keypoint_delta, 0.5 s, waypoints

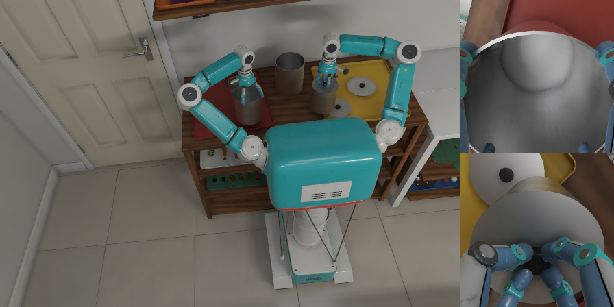R 322 1083 1168, 0 100 0, -100 0 -6, 14, tips 0 -14 122, 14 0 122, 0 14 122, -14 0 122. L -38 1086 1138, 0 100 -1, -96 0 28, 124, tips 0 68 124, 69 0 124, 0 -69 123, -68 0 124. Base. Camera 1267, -9 80 59, 99 11 0

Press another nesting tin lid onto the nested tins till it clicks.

R611492501487500499515500501t500529477i462500464m501461462r538500466 L500499500515500496486501504t500461502i437509495m499555499r562509494 B500500500
